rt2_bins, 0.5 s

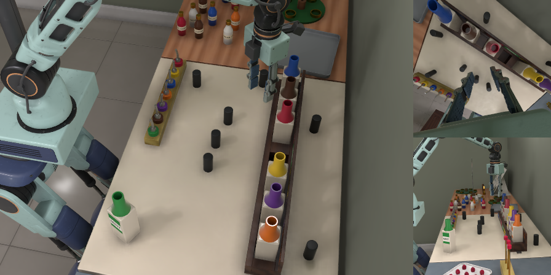R 558 157 1008, 0 1 -100, 74 -67 0, 48. Base. Camera 606 -749 1903, -13 62 -77, 98 20 0

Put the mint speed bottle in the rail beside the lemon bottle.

0 69 52 131 127 127 109 166 128 128 128
